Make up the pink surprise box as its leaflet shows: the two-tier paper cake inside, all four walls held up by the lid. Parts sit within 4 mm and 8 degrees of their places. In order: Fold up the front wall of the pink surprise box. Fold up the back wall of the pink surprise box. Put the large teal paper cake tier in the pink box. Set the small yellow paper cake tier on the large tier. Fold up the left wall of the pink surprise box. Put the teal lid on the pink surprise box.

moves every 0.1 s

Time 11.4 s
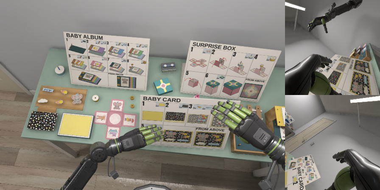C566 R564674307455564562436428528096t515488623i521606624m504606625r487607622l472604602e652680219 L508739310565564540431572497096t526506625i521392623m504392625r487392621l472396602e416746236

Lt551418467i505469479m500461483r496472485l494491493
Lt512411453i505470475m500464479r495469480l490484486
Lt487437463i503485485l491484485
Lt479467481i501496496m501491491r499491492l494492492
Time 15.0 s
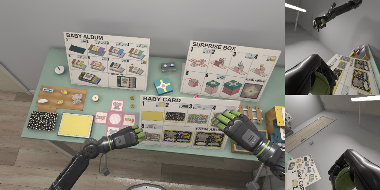C566 R555674307457564564438428531000t522545580i517548625m506544575r490540566l478538559e639680216 L499739312567564537430572500000t522456580i517453624m506456575r490460566l478461559e404746242

R499499500 B500547479
B500551477
B500555474
B500559472
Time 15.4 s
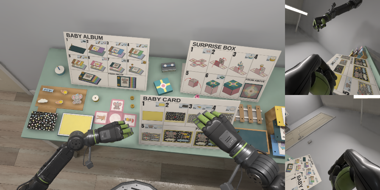C566 R540674307462564566440428535000t522545580i517548625m506544575r490540566l478538559e618680210 L485739317569564533431572505000t522456580i517453624m506456575r490460566l478461559e385746253

B500563471
B500565471
B500566470
B500566469
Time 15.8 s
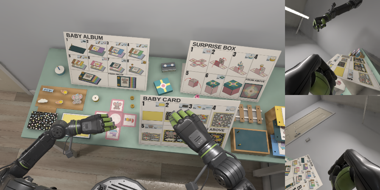C566 R521674309468564570444428540000t522545580i517548625m506544575r490540566l478538559e589680205 L466739324572564526431572511000t522456580i517453624m506456575r490460566l478461559e361746270

B500565470
B500565470
B500562471
B500560472
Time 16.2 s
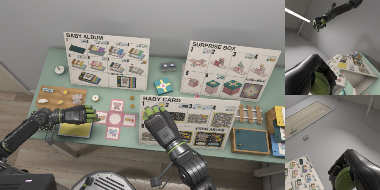C566 R501674313474564572447428545000t522545580i517548625m506544575r490540566l478538559e560680203 L449739333574564519433572518000t522456580i517453624m506456575r490460566l478461559e339746288

B499557474
B499553476
B500548478
B500543480
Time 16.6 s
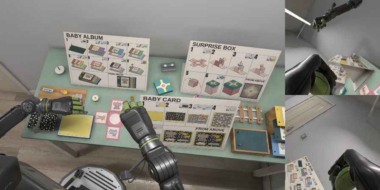C566 R485674318480564574451428549000t522545580i517548625m506544575r490540566l478538559e536680204 L434739341575564514434572523000t522456580i517453624m506456575r490460566l478461559e322746305

R502500500 B500536483
B500530486
B500523490
B499517493
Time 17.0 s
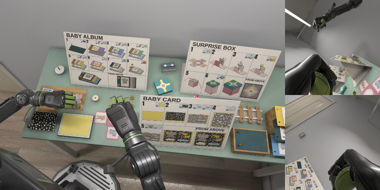C566 R477674322483564575453428551000t522545580i517548625m506544575r490540566l478538559e522680205 L427739347576564510435572525000t522456580i517453624m506456575r490460566l478461559e313746316

B499509496
hold
hold
hold
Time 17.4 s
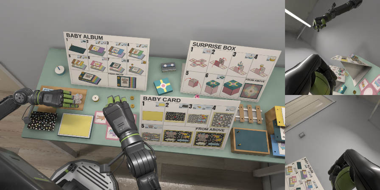C566 R476674322484564575454428552000t522545580i517548625m506544575r490540566l478538559e520680205 L426739348576564510436572526000t522456580i517453624m506456575r490460566l478461559e312746317

hold
hold
hold
hold
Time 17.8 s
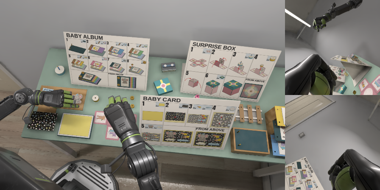C566 R476674322484564575454428552000t522545580i517548625m506544575r490540566l478538559e520680205 L426739348576564510436572526000t522456580i517453624m506456575r490460566l478461559e312746317

hold
hold
R497499499498497498500 L504494500498497502500
R495501500496493495500 L509491501495493503500
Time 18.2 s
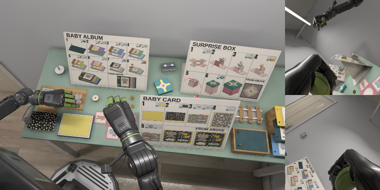C566 R475674321483566573450430551000t522545580i517548625m506544575r490540566l478538559e520680206 L427738348574566511433571522000t522456580i517453624m506456575r490460566l478461559e312746318

R494512500494489493500 L513500502492489504500
R493525500492487492500 L516513502490486506500
R493531500491486491500 L517519502490485506500e529524477
R493532499491485491500 L516521502490485506500e535527469
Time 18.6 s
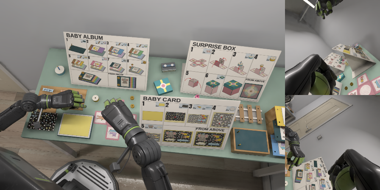C566 R472686321478577561432443547000t522545580i517548625m506544575r490540566l478538559e522681212 L434744349566574515426567497000t522456580i517453624m506456575r490460566l478461559e319751315

R493532499491485491500 L515523502490485507500
R492532500491486491500 L514523503490485507500
R492532500492486491500 L513523503491485507500
R492532500492486491500 L511524502491486506500e531511472
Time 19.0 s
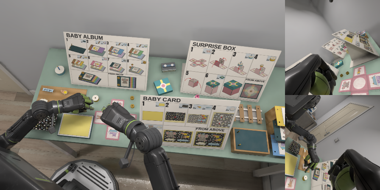C566 R469701321477586545416459536000t522545580i517548625m506544575r490540566l478538559e524684222 L440755350554582516423557471000t522456580i517453624m506456575r490460566l478461559e336760301

R492532500491486491500e502501525 L507525501492488505500e517505482
R492531500491486491500 L503523500494491504500e506501491
R491531500491486490500 L500513500497495502500e501500496
R491533500491486490500 L499504500
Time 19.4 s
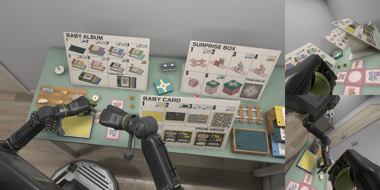C566 R467716320482594529405475521000t522545580i517548625m506544575r490540566l478538559e525685233 L442764350548586516424550458000t522456580i517453624m506456575r490460566l478461559e340761296

R491532500491486491500
R491532500491486491500
R492532500492486491500
R492532500492486491500e493504533
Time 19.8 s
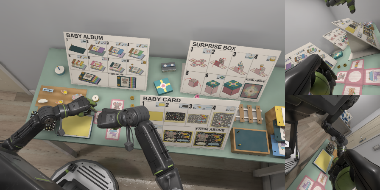C566 R464731320490599513401490502000t522545580i517548625m506544575r490540566l478538559e523688247 L442764350548586516424550458000t522456580i517453624m506456575r490460566l478461559e340761296

R491533500492485491500e492502533
R491532500492486491500
R491532499491486490500
R491533499491486490500
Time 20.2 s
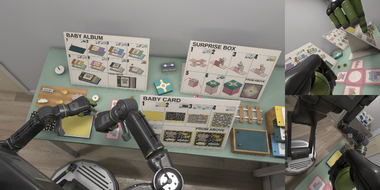C566 R461746319503600499402503480000t522545580i517548625m506544575r490540566l478538559e519690261 L442764350548586516424550458000t522456580i517453624m506456575r490460566l478461559e340762296

R492533500492486491500
R493533500492486491500
R495531499494488493500
R496525499496492495500e488507517
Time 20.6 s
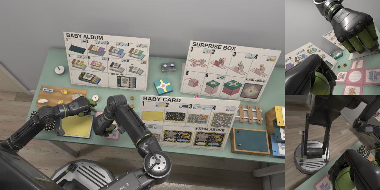C566 R459760319515598490408510461000t522545580i517548625m506544575r490540566l478538559e512695274 L442764351548586516424550458000t522456580i517453624m506456575r490460566l478461559e340762296

R498514499
R500503500500499499500
hold
R499499499
hold
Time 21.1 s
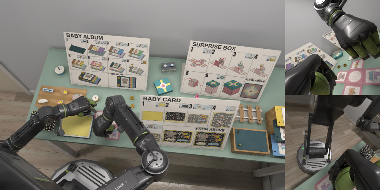C566 R459763319517598489409512459000t522545580i517548625m506544575r490540566l478538559e510696276 L442764350549586516424550458000t522456580i517453624m506456575r490460566l478461559e340761296

hold
hold
L499498499
hold
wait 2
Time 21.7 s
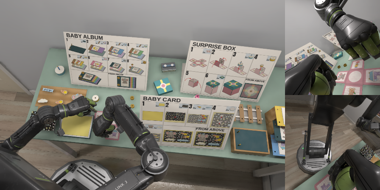C566 R459763319517598489409512459000t522545580i517548625m506544575r490540566l478538559e510696276 L442764350548586516424550458000t522456580i517453624m506456575r490460566l478461559e340761296

R500508499 L500510499e494499503
R501518498 L501521499e491498502
R501526496 L501530499
R502530496 L501534498
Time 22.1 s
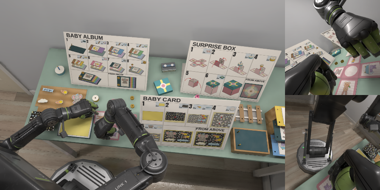C566 R459772318517598489409511459000t522545580i517548625m506544575r490540566l478538559e509700276 L442774350548586516424550458000t522456580i517453624m506456575r490460566l478461559e337761296

R501527497 L501532498500501500500
R501521498 L501525498
R500515498 L500517499
R499510499 L499511499
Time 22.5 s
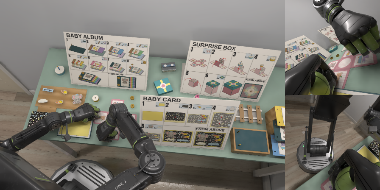C566 R460781318517598489409511460000t522545580i517548625m506544575r490540566l478538559e508705276 L442784350548586515424550459000t522456580i517453624m506456575r490460566l478461559e335760296

R499508499 L499508499
R500507499 L500506499
L500505499
R500500500 L500506499500500501500
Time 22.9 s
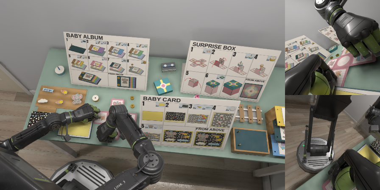C566 R460783317517598489409512459000t522545580i517548624m506544575r490540566l478538559e507707276 L442785350549585516425551459000t522456580i517453624m506456575r490460566l478461559e334760296

hold
hold
hold
Li500498501
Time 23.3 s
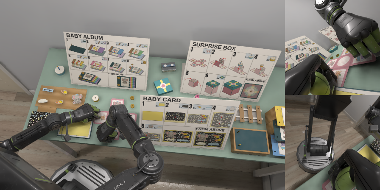C566 R459783318517598489409512460000t522545580i517548624m506544575r490540566l478538559e507707276 L442785350550585516425552459000t522456580i517453624m506456575r490460566l478461559e334760296

hold
R501500500
hold
hold
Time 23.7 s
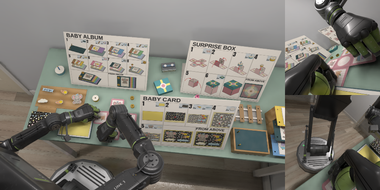C566 R460783318517598489409512460000t522545580i517548624m506544575r490540566l478538559e507707276 L442785350550585516425552459000t522456580i517452625m506456575r490460566l478461559e334760296

hold
R501501500
R501503500
Ri500501500 Li499500500
